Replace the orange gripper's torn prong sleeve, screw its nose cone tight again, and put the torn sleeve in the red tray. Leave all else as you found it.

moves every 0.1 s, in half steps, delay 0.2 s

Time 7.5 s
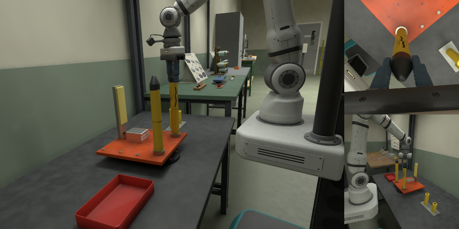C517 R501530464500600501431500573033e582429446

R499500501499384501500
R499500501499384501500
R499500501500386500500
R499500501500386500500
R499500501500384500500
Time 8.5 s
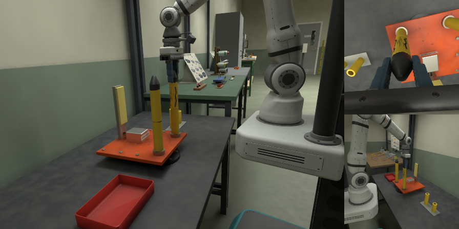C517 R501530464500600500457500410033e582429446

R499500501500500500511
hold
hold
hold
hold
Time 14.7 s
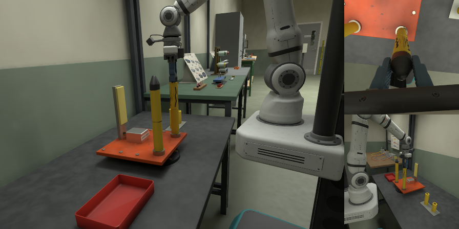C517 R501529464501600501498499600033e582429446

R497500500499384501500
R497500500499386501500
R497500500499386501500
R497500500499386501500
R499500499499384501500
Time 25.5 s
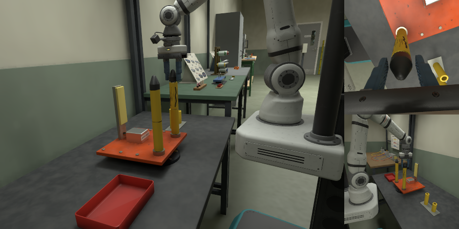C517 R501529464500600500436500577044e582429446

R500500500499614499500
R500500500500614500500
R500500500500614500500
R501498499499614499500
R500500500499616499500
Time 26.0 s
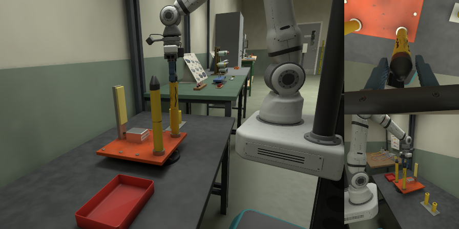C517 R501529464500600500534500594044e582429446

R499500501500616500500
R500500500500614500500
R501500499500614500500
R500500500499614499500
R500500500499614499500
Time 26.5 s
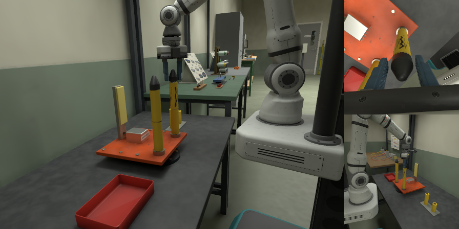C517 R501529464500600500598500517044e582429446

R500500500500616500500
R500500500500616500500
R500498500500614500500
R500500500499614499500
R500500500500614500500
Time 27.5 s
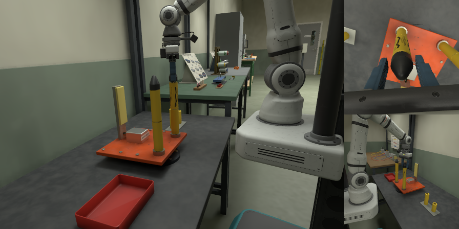C517 R501529464500600500499500400044e582429446

R500500500500500500460
R500500500500500500460
R500498500500500500460
R500498500500500500464
hold
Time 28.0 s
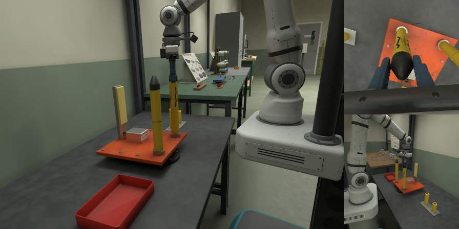C517 R501529464500600500499500400033e582429446

R500498500500470500500
R500498500500426500500
R500498500500396500500
R500498500500386500500
R501498501500384500500
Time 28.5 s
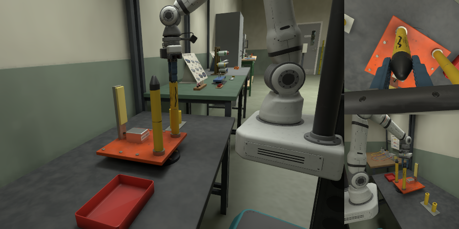C517 R501529464500600500543500410033e582429446

R500498503499384501500
R500498503499386501500
R500498503501386501500
R499498501501384501500
R499498501501384501500
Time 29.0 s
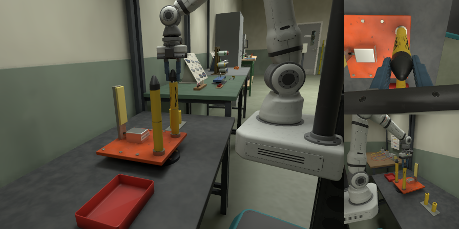C517 R501529464500600500600500492033e582429446

R499498501500386503500
R499498501499386501500
R499498501499386501500
R499498501500384503500
R499498501499384501500
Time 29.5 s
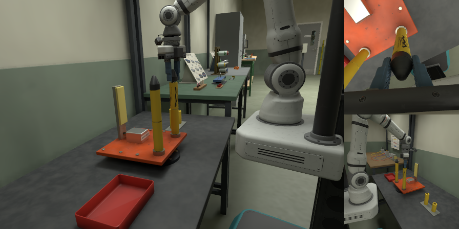C517 R501529464501600500557499582033e582429446

R499498501499386501500
R497498500499386501500
R497498500499384501500
R497498500499384501500
R497498500499386501500
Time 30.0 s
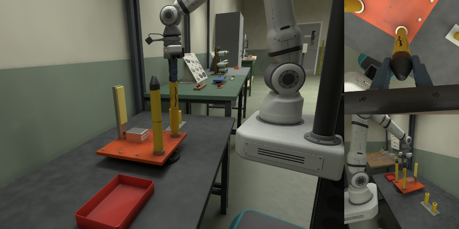C517 R501529464500600501457500590033e582429446

R497498500499386501500
R497498500499386501500
R499498499499384501500
R499498499499384501500
R499498499499386501500
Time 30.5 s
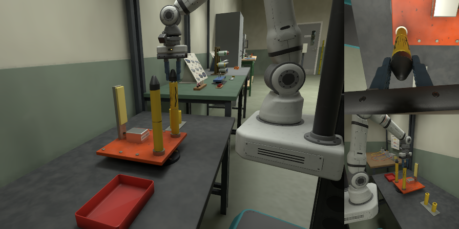C517 R501529464500600501400500508033e582429446

R500498500500386500500
R500498500500386500500
R500498500499386501500
R500498500500414500500
R500498500500458500500
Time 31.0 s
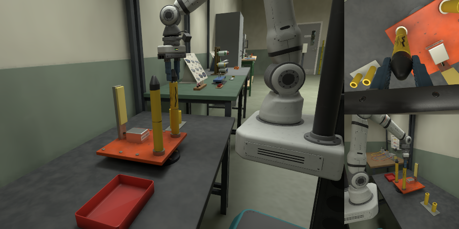C517 R501529464500600500442500418033e582429446

hold
hold
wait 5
R500496500500500500512
hold
hold
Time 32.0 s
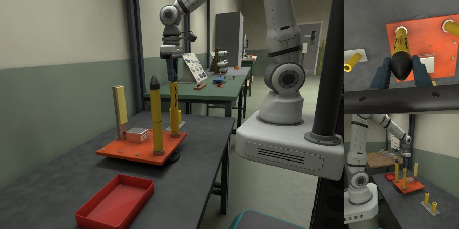C517 R501528464500600500458500409036e582429446

hold
R500502500500510500500
R500500500500550500500
R500500500499592499500
R500500500499612499500
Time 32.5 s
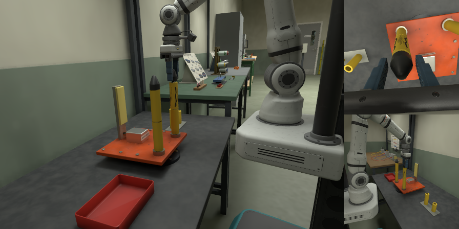C517 R501528464500600500445500416045e582429446

R501500501500614500500
R501500501500614500500
R500498500500614500500
R500500500500614500500
R500500500500614500500
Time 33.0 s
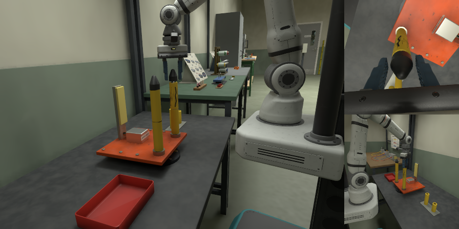C517 R501528464500600500400500504045e582428446

R500500500499616499500
R500500500499606499500
R500500500501564499500
R501498499500522500500
hold
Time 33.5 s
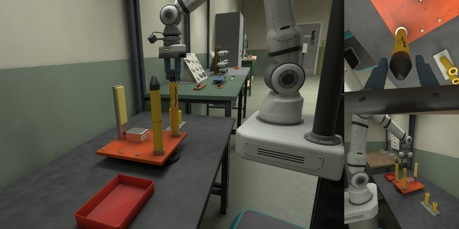C517 R501528464500600500441500581045e582429446

R500500500
hold
hold
hold
R500502500
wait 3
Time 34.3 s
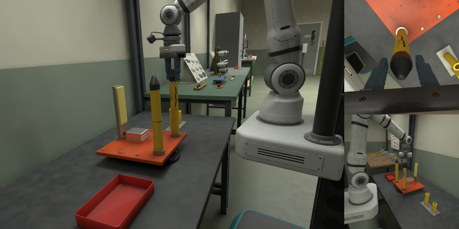C517 R501529464500600500442500581045e582429446

R500500500500500500460
R500500500500500500460
R500498500500500500460
R500498500500500500460
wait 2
R499498501500490500500
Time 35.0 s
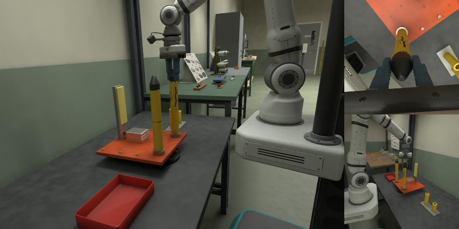C517 R501529464500600500442500581033e582429446

R499498501500450500500
R499498501501408501500
R499496501501388501500
R499496501501384501500
R499496501501384501500
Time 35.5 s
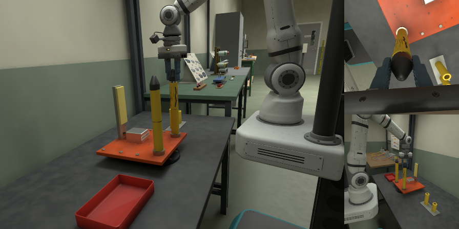C517 R501529464500600500412500548033e582429446

R499494501501384501500
R499494501500386503500
R499494501500386503500
R499494501500386503500
R499492501500396503500
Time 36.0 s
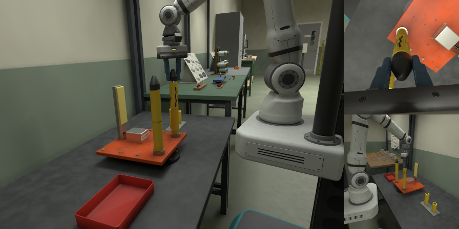C517 R501529464501600500414501449033e582429446

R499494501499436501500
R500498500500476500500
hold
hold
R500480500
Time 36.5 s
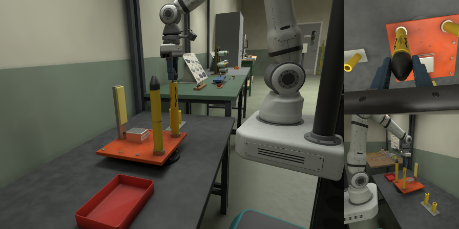C517 R501528464500600500459500409033e583428446

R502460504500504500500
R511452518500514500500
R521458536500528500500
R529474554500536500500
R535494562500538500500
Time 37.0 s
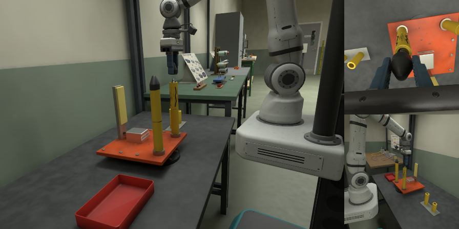C517 R502520467500600500452500412034e587428446

R533518561501540499500
R530536555501540499500
R526554549501538499500
R523562540500538500500
R520568532500540500500
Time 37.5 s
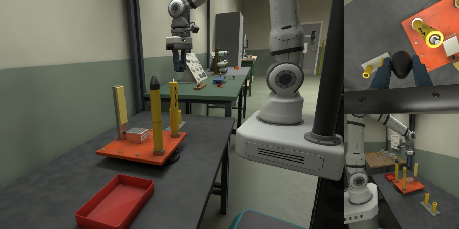C517 R511523482500600500424500434033e588428448

R517572526500540500500
R514572524501538499500
R512574519501538499500
R510574515501540501500
R509576514501540501500
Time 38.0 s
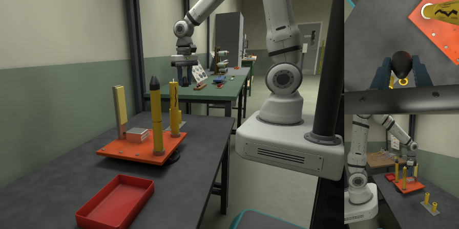C517 R515542489500600500406500465033e580429453

R508576512500540500500
R506576508500538500500
R506576505500538500500
R506576503500538500500
R503578503500540500500
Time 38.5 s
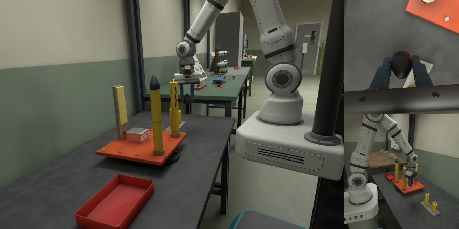C517 R517562492500600500400500501033e568434462

R503578503500540500500
R503576503501540501500
R503576503501538501500
R501578501500538500500
R501578501500538500500
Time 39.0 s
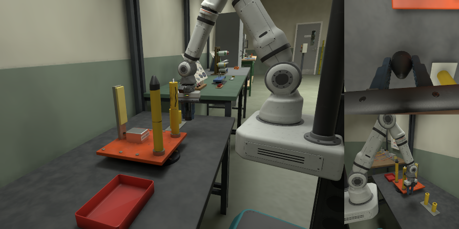C517 R518583493500600500407500536033e554443471

R499572501500530500500
R500564500500520500500
R500548500500510500500
R500532500
R500516500
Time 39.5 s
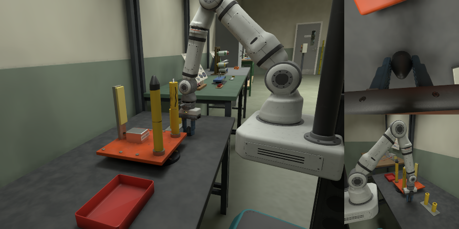C517 R518602493500600500420500559033e541455479

hold
hold
R500516500500500500524
hold
hold
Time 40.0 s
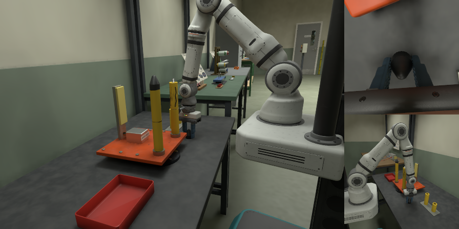C517 R518603493500600500420500560033e541455479

hold
R501500499
R508500494499500499484
hold
hold
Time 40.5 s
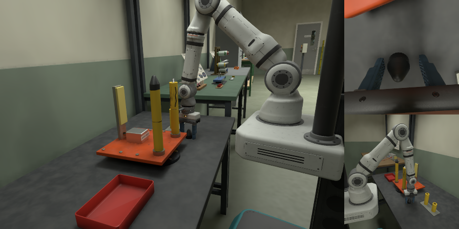C517 R518604493500600500420500560057e540456479

hold
R500474500500500500517
R500446500
R500422500501504501500
R501412499500508500500
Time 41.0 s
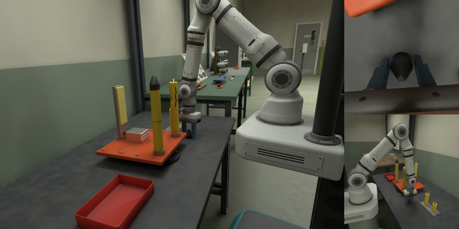C517 R518601493500600500420500560041e544452477

R498402496500520500500
R501396493500532500500
R504394487500538500500
R506394484499538499500
R506394481499538499500
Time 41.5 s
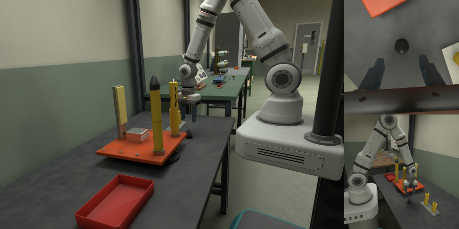C517 R518576492499600501432499573056e563437465

R505394480499536499500
R501396479500536500500
R496396477500538500500
R492396473499538499500
R488398469499538499500
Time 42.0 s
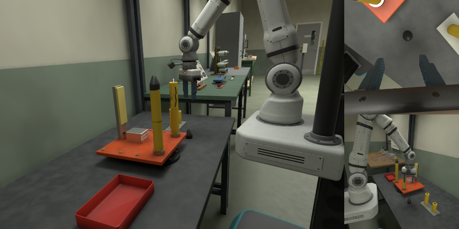C517 R519548487499600501461499592056e584429451

R479404461499538499500
R470412453497536500500
R458430445497536500500
R447454440500534500500
R440492439500532500500
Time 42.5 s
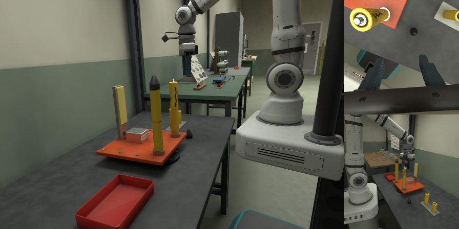C517 R514522477499600500494500600056e593427445

R443526444499532499500
R459546465497524500500
R480556484499512501500
R494566495
R499574499500502500500
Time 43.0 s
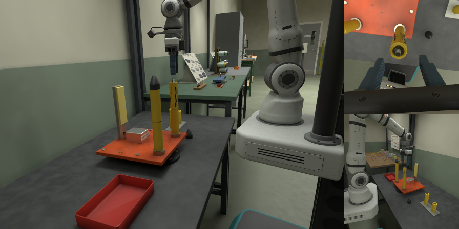C517 R501525464500600500520500598056e583428446

R499564499
R500544500
R501520501
hold
R500500500
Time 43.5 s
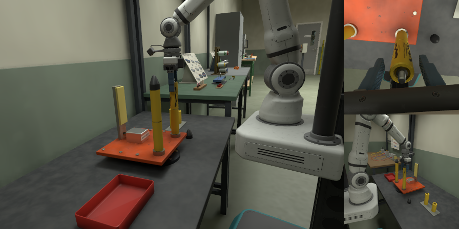C517 R501540464500600500522500598056e576430447

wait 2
R500500500
R500500500500500500460
R500500500500500500460
R500500500500500500460
R500500500500500500460
